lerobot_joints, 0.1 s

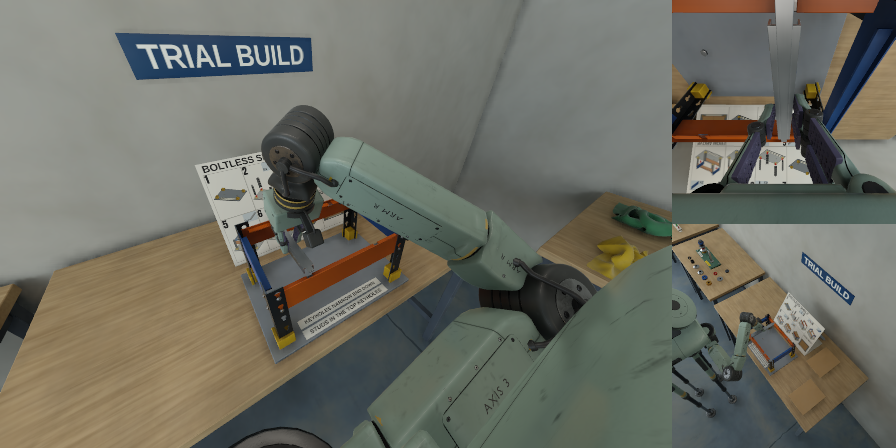R joints 95 97 -51 128 -75 97 -141, 578 -162 195, 40 0 -91, 1 100 0, 21. Torso joints 618. Base. Head -33 38. Camera 228 -48 511, 66 -43 -62, -55 -83 0
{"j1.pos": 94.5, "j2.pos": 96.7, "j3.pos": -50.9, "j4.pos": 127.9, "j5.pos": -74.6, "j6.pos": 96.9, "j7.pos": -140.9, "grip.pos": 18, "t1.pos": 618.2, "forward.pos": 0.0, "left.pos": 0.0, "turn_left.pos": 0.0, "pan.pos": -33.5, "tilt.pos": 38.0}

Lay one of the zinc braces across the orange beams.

{"j1.pos": 94.9, "j2.pos": 95.4, "j3.pos": -51.5, "j4.pos": 129.3, "j5.pos": -76.5, "j6.pos": 95.6, "j7.pos": -141.1, "grip.pos": 0, "t1.pos": 618.1, "forward.pos": 0.0, "left.pos": -0.1, "turn_left.pos": 0.0, "pan.pos": -33.5, "tilt.pos": 38.0}
